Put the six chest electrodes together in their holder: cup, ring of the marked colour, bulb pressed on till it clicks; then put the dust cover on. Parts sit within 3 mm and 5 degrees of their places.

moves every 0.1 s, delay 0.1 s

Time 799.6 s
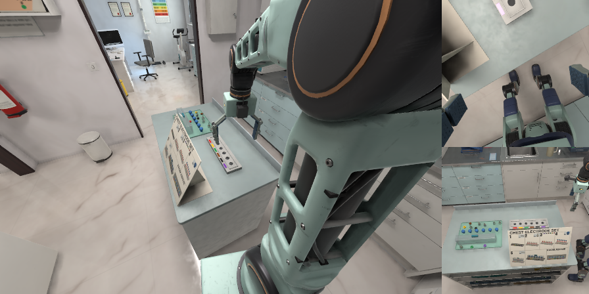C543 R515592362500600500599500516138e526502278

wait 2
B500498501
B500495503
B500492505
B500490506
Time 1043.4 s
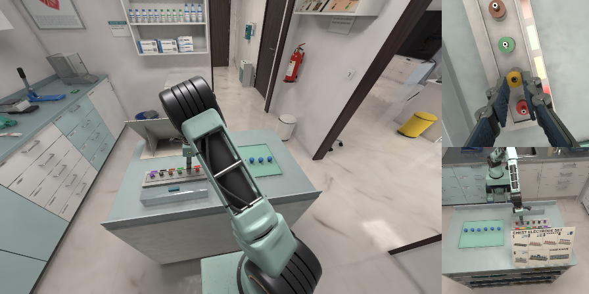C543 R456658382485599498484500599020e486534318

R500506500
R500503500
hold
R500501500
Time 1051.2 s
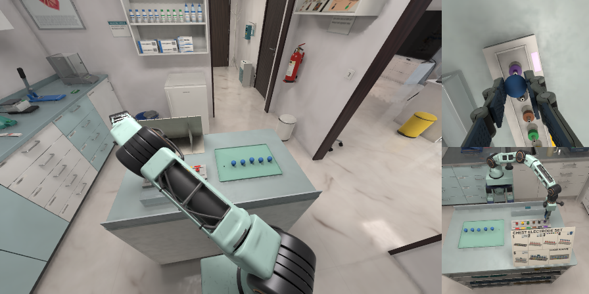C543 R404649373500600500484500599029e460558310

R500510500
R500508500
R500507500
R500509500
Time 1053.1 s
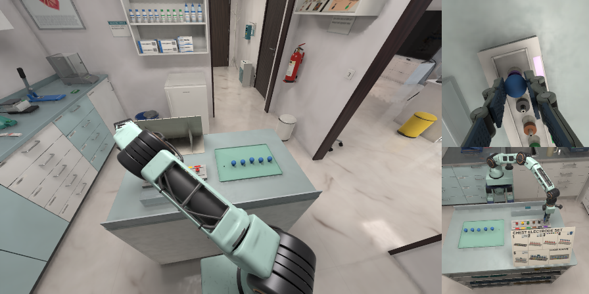C543 R404657373500600501484499599032e459560310

hold
hold
R500495500
R501486500
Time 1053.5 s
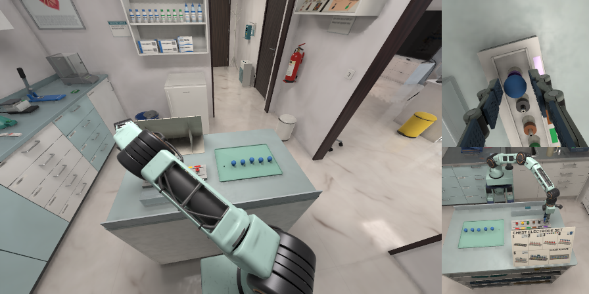C543 R404656373500600501484499599042e459560310

R510481501
R523482504499500499500
R537487509
R547493512
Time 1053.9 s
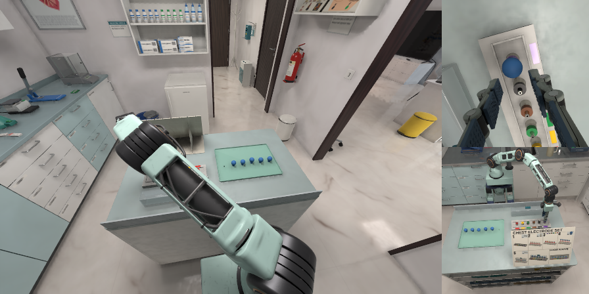C543 R411649375500600500484500599042e462554309

R553497512500500500500
R553499512e518477501
R553501512
R553503512
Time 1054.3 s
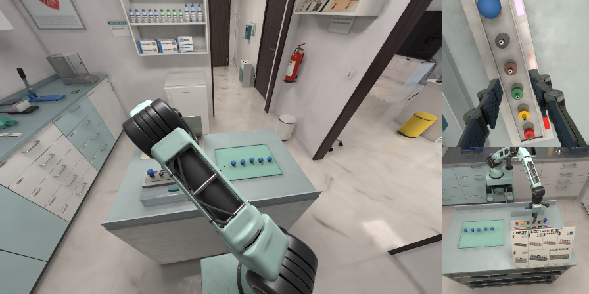C543 R433648380500600500484500599042e470542310

R553503512
R552503512
R553503512
R553503512e518493509
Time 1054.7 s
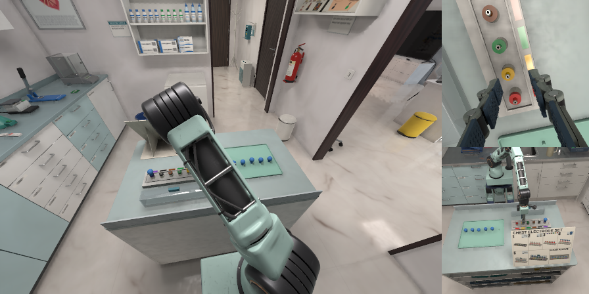C543 R456650385500600500484500599042e480536313

R552503512e517495509
R552504512
R552504512
R552503512
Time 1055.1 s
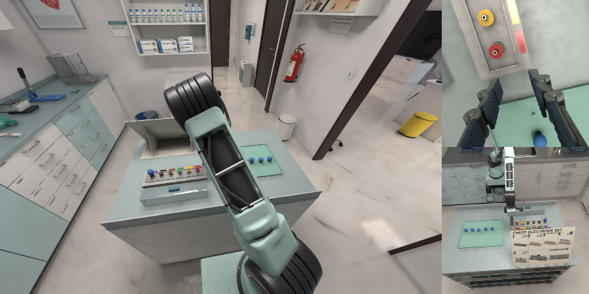C543 R479651391500600500484500599042e488533318

R553503512
R553504511e520502513
R552505511e519504513
R551505512
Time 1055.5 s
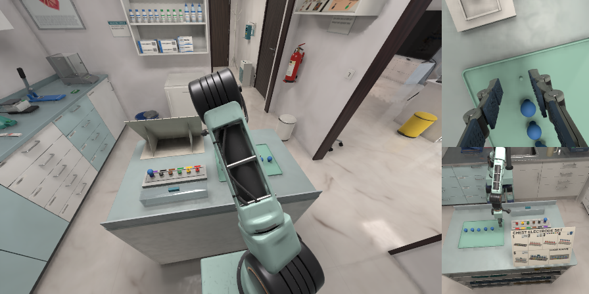C543 R502653396500600500484500599042e498532324

R543506511
R531507507
R517506503
hold
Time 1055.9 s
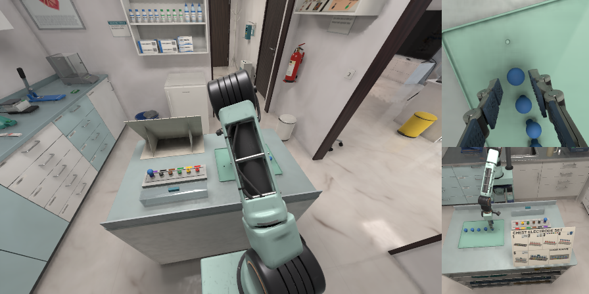C543 R518655400500600500484500599042e507534329

R501501501
hold
R500500500
R499508500
R499521499
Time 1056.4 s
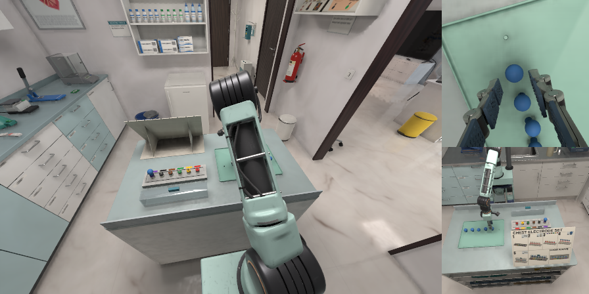C543 R519656400500600500484500599042e508535330

R499528499
R500526500
R501516500
R500507500
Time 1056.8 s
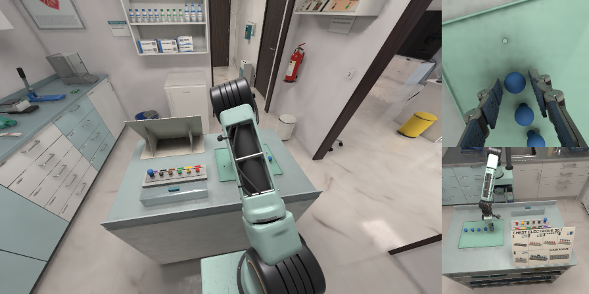C543 R519666400501600500484500599042e508540334

hold
R500500500500500500480
hold
hold
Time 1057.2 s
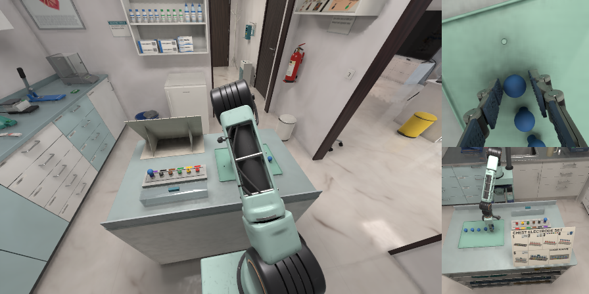C543 R519668400501600500484500599041e508541334

hold
hold
hold
hold
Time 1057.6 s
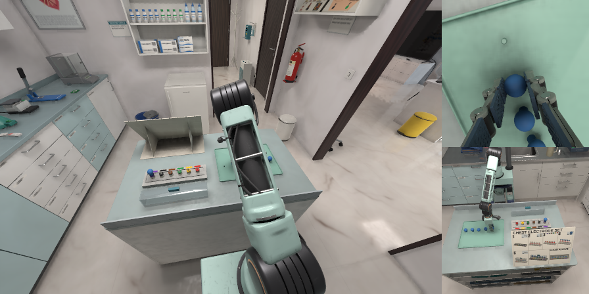C543 R519668400500600500484500599029e508541334

R500492500500500500490e497497497
R499481499e497490492
R490473497e494485487
R477472495e488485484
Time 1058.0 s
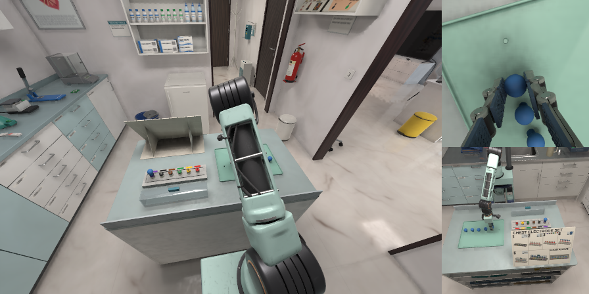C543 R518662400500600501484499599029e507539333

R462478491
R453486489
R449491488
R448493488
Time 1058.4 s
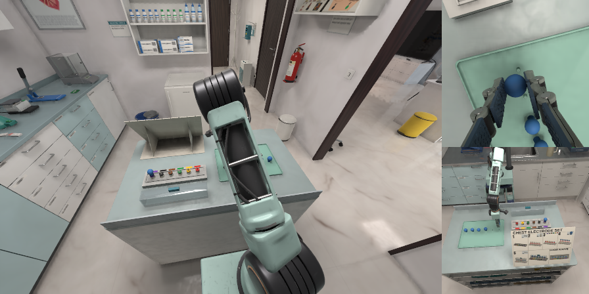C543 R501654396501600500484500599029e500533325

R448493488e476499485
R448493488e476501485
R448494488e478502486
R448494488
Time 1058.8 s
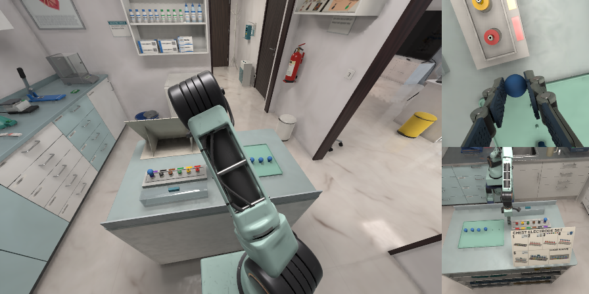C543 R479651390501600500484500599029e490532319

R448493488
R448493487
R447493487
R447494488e479510489
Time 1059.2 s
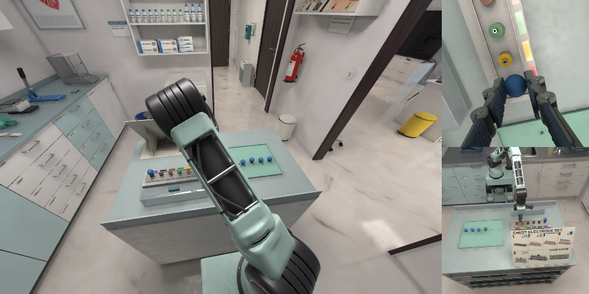C543 R456648385501600500484500599029e482534313

R448494488e478512490
R448494488
R448495488
R449497488
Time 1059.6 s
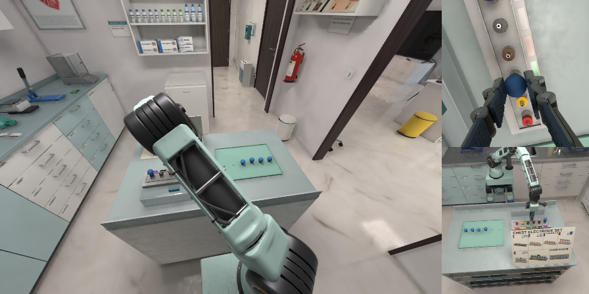C543 R433645379501600500484500599029e472539309

R457500490
R470504493
R485505497
hold
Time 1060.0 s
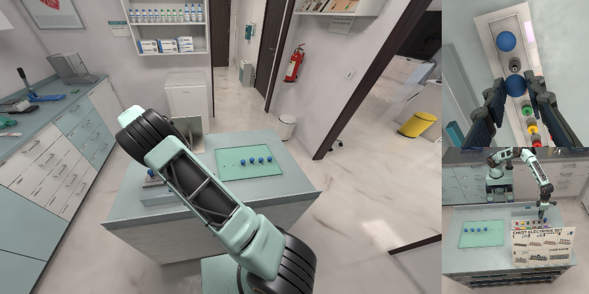C543 R417646375501600500484500599029e466547309

R499500500
hold
hold
R500505500
R501512500
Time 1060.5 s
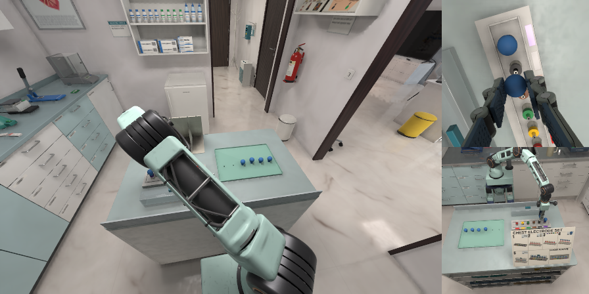C543 R416646375500600500484500599029e465547309

R501517500
R501516500
R501512500
R500508500
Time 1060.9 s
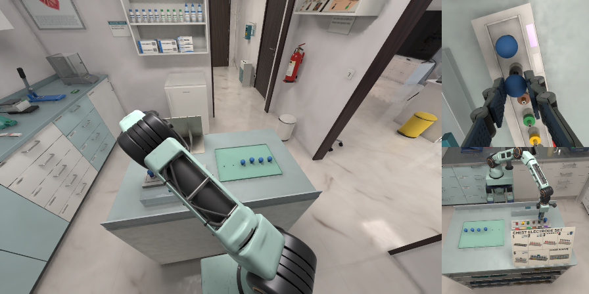C543 R417652375500600500484500599029e465550310

R500507500e496504498
R500508500
R500509500
R500508500
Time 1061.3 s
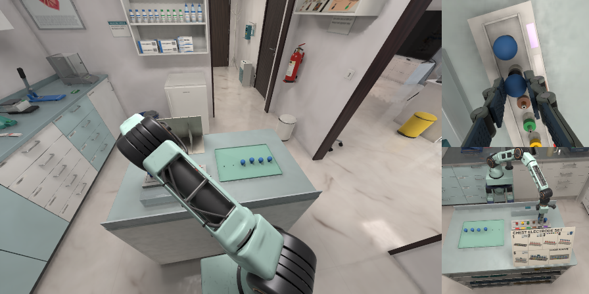C543 R417656375500600500484500599029e463552310

R500505500
hold
hold
R500501500
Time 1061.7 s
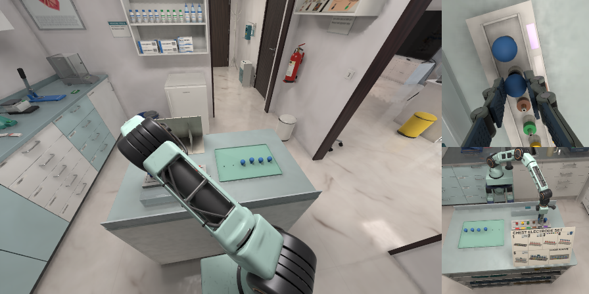C543 R417657375500600500484500599029e463552310

hold
hold
hold
R500500500
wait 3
R500500500500500500514
R500500500500500500513
hold
hold
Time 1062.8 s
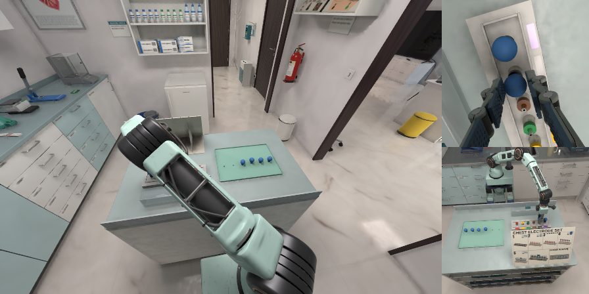C543 R417657375500600500484500599038e463552310

hold
R500494500
R500485500
R511480502
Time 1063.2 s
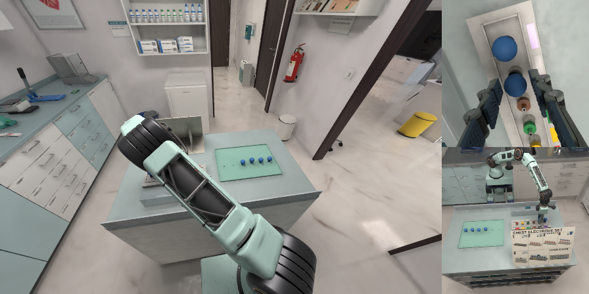C543 R417656375500600500484500599042e463552310

R526482505
R540488509
R548494511
R553498512e519482504
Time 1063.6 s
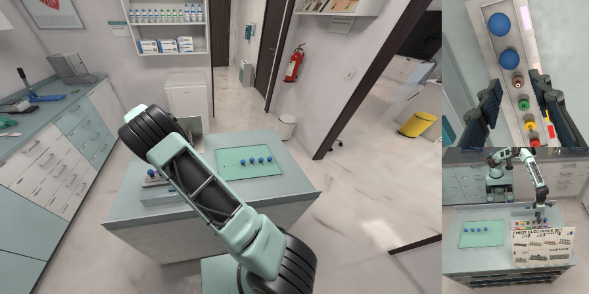C543 R427649377500600500484500599042e469544309

R554500512
R553502512
R554503512
R553503512
